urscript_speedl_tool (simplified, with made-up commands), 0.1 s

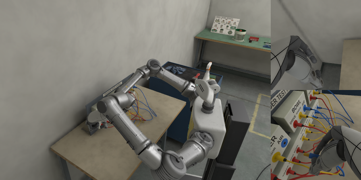R -123 953 1168, -62 78 6, 50 33 80, 1, tips 18 39 122, 19 62 123, 7 48 67, -11 47 60. L -183 709 744, -1 98 18, 100 0 5, 10, tips 17 -32 122, 18 -70 124, 7 -47 80, -11 -43 71. Base. Camera 1171, 0 54 84, 100 -1 0

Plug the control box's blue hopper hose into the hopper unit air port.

right: speedl(in_tool([0.079, 0.050, 0.060, -0.03, 0.00, 0.20]), a=5)
right: rq_move(255)
right: set_thumb([-0.010, -0.040, 0.020])
right: set_index([-0.010, 0.040, 0.020])
right: set_middle([0.000, 0.000, 0.000])
right: set_ring([0.000, 0.000, 0.000])
left: speedl(in_tool([0.000, 0.000, 0.000, 0.00, 0.00, 0.00]), a=5)
left: rq_move(230)
left: set_thumb([0.000, 0.000, 0.000])
left: set_index([0.000, 0.000, 0.000])
left: set_middle([0.000, 0.000, 0.000])
left: set_ring([0.000, 0.000, 0.000])
set_base([0.000, 0.000, 0.00])
